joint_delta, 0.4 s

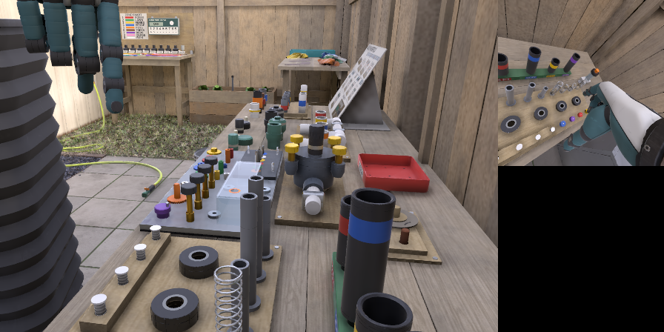R joints -2 47 126 12 -109 78, 363 -459 270, 0 0 -100, 41 -91 0, 72, tips 15 -12 123, 15 106 124, 6 44 74, -10 40 66, -22 39 59. Torso joints 450. Base. Camera 453 -847 326, 13 94 -33, 99 -13 0

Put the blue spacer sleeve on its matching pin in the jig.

R495510497509508508499t500500500i500500500m500500500r500500500l500500500 B519605561
